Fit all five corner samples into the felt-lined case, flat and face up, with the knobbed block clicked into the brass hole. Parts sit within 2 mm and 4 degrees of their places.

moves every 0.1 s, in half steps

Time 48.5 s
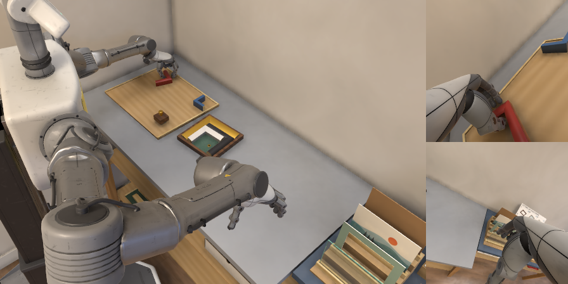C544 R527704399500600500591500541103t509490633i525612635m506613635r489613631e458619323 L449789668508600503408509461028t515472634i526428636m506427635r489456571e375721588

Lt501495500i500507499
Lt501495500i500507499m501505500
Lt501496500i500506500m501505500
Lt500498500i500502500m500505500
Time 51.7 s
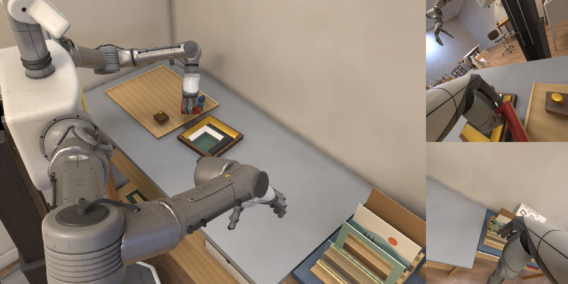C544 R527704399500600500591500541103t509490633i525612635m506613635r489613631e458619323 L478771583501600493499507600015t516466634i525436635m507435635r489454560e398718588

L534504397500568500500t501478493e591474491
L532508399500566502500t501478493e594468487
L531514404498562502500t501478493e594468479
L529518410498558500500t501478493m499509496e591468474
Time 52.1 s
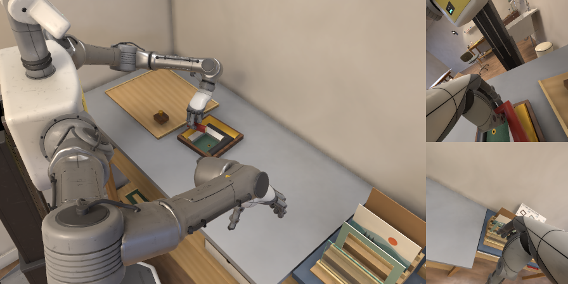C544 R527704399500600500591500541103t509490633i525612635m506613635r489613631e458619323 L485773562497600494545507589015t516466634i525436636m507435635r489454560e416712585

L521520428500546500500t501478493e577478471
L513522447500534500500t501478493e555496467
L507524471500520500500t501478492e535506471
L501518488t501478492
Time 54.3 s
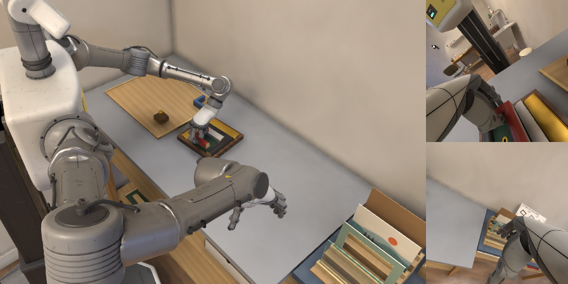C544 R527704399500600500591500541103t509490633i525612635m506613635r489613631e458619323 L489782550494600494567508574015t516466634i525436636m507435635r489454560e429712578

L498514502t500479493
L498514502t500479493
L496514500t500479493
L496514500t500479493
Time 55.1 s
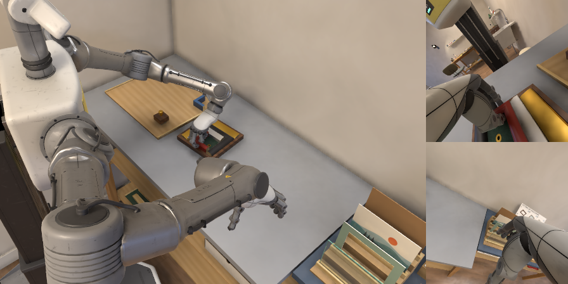C544 R527704399500600500591500541103t509490633i525612635m506613635r489613631e458619323 L489788550494600494567509574015t516466634i525436636m507435635r489454560e430714576

Lt500479493
Lt500479493
Lt500479493
Lt500484495i499510497m499506498
Lt500494499i500503499m500502499
Lt500501500i499500500m501500500
Li499499500m500499500
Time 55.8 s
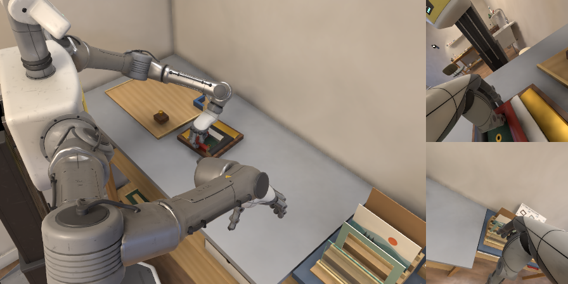C544 R527704399500600500591500541103t509490633i525612635m506613635r489613631e458619323 L489788550494600494567508574017t516468635i526435636m507434635r489454560e430714576

Lm500499500
Lt500500499i500499500m500499500
Lt500502500i500497500m500497500
Lt499504500i500494500m500496500r500501503
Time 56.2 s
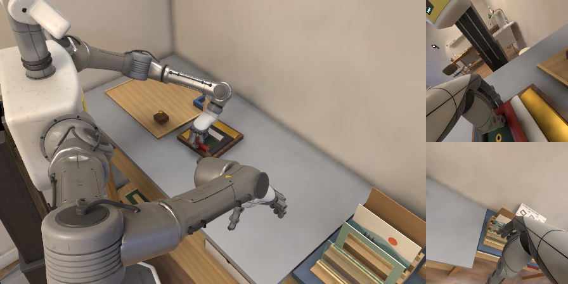C544 R527704399500600500591500541103t509490633i525612635m506613635r489613631e458619323 L489788550494600494567508574020t515469634i525433636m507433635r489454560e430714576

Lt500503500r500501506
Lt500501500r500501506
L496496502t500499500r500501506
L496482502i500500499m499499500r500501505
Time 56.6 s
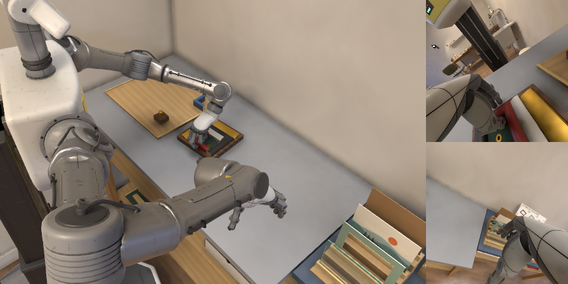C544 R527704399500600500591500541103t509490633i525612635m506613635r489613631e458619323 L489788550494600494567508574027t515472634i525428636m507429635r489455566e430714576

L498466504500498500500r500501504
L498448518500490500500
L496440538500478498500r500501501
L496444568502460496500
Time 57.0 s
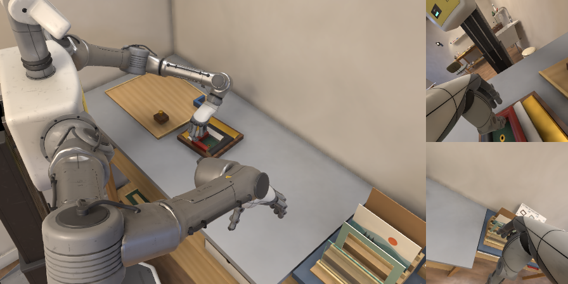C544 R527704399500600500591500541103t509490633i525612635m506613635r489613631e458619323 L489778553495600495561507579026t515471634i525428635m506428635r489456571e426710581

L495454594504444496500
L496466610506436499500
L497478612506434499500
L498486610506434497500e452476536
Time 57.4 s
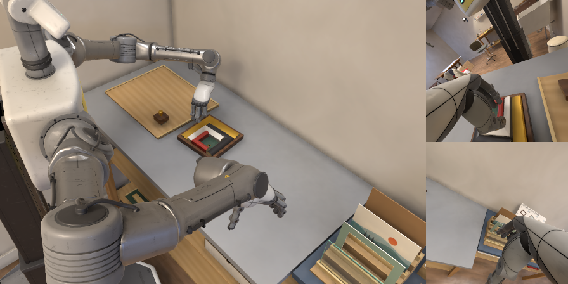C544 R527704399500600500591500541103t509490633i525612635m506613635r489613631e458619323 L489771575498600497522503597026t515471634i525428635m506428635r489457571e415705591

L498492610508434497500
L498494610508434499500
L498502610508434501500
L498508610508434501500
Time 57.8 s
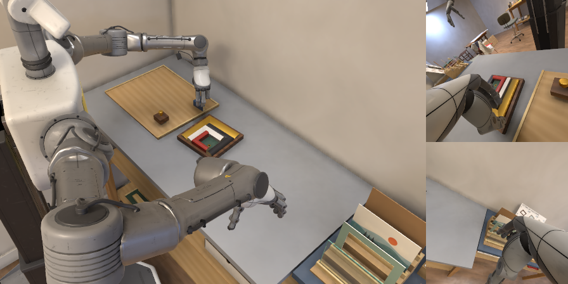C544 R527704399500600500591500541103t509490633i525612635m506613635r489613631e458619323 L489770598498600502475498597026t515471634i525428635m506428635r489457571e406702596

L500512610510434501500
L499522600508440501500
L498528586508448501500
L499536558506464501500
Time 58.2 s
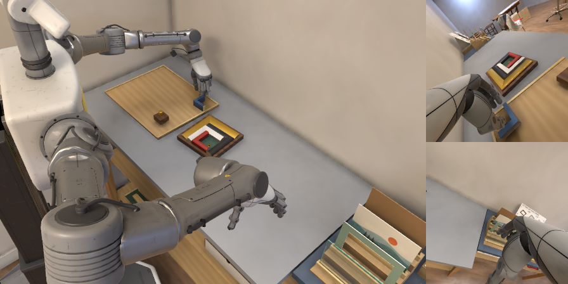C544 R527704399500600500591500541103t509490633i525612635m506613635r489613631e458619323 L488774619495600505437493577026t515471634i525428635m506428635r489457571e404701596

L499536534504478500500
L499528512
L500514502
L498506498
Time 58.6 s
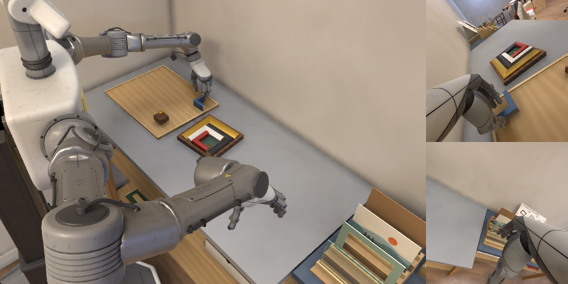C544 R527704399500600500591500541103t509490633i525612635m506613635r489613631e458619323 L488780624494600505429492570026t515471634i525428635m506428635r489457571e407703595

L498500498502500500500
hold
hold
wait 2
L498498498
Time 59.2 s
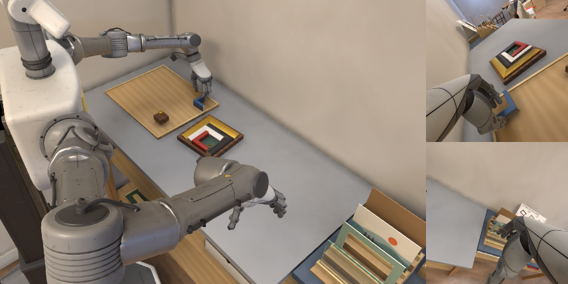C544 R527704399500600500591500541103t509490633i525612635m506613635r489613631e458619323 L489780624494600506429491570026t515471634i525428635m506428635r489457571e407703595

L498498496
hold
hold
hold
L498510498
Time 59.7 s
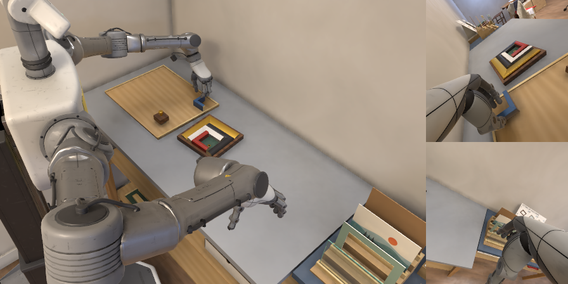C544 R527704399500600500591500541103t509490633i525612635m506613635r489613631e458619323 L489780623494600506429491570026t515471634i525428635m506428635r489457571e406704595

L500524496
L500530496
L500528498
L498520498
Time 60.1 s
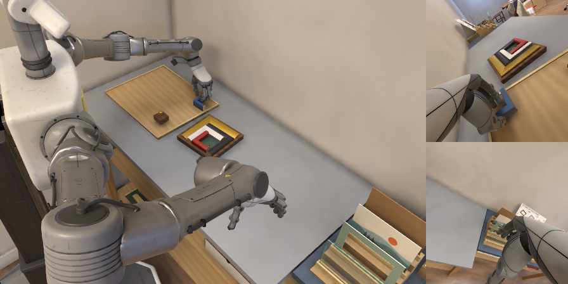C544 R527704399500600500591500541103t509490633i525612635m506613635r489613631e458619323 L489786623494600506429492570026t515471634i525428635m506428635r489457571e410706592

L496510500
hold
hold
hold
hold
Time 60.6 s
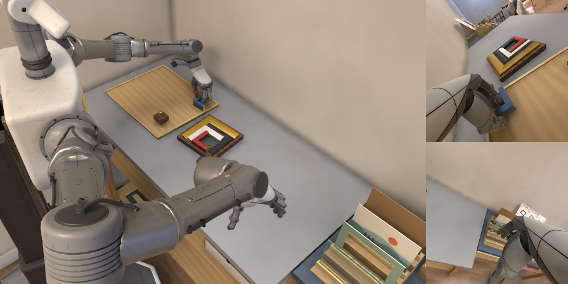C544 R527704399500600500591500541103t509490633i525612635m506613635r489613631e458619323 L489787623494600506429491570026t515471634i525428635m506428635r489457571e410706592

Lt501496500i500502500m500504500
Lt501495500i500504500m500505500
Lt501495500m500505500
Lt501496500i500504500m500505500
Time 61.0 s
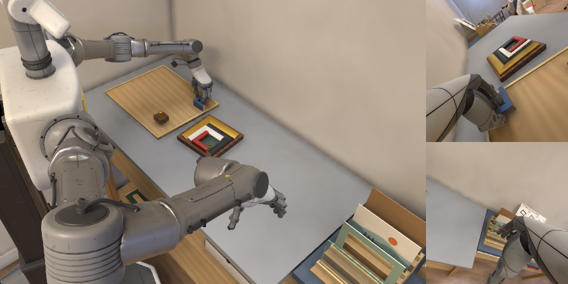C544 R527704399500600500591500541103t509490633i525612635m506613635r489613631e458619323 L489787623494600506429491570018t516466634i525431635m506433635r489457571e410706592

Lt501496500i500504500m500505500
Lt501496500i500504500m500505500
Lt500501500i500504500m500501499
Li500504500
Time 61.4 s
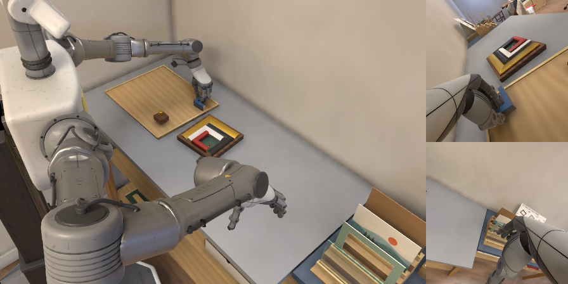C544 R527704399500600500591500541103t509490633i525612635m506613635r489613631e458619323 L489787623494600506429491570013t516465635i525436635m506436636r489457571e410706592

Li500505500
Lt501490497i500502499m500505498r500500499
Lt502481494i499504498m500508497r500500497
Lt503475492i498507497m500510496r500500497
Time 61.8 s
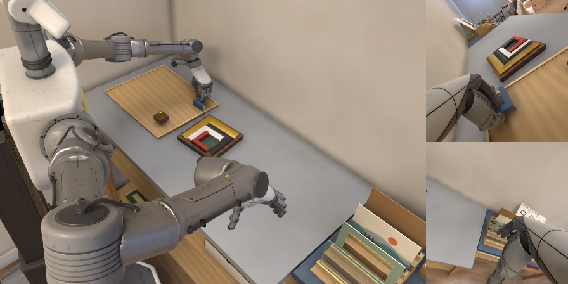C544 R527704399500600500591500541103t509490633i525612635m506613635r489613631e458619323 L489787623494600506429491570010t516463634i525437635m507437635r489457569e410706592

L498492498t502478493i498508497r500500497
L498484498t502479493i499509497m499511496r500500497
L498468498500502500500t502480493i499510496m499511495r500500497
L499450494500506500500t502480493r500500497e484474517
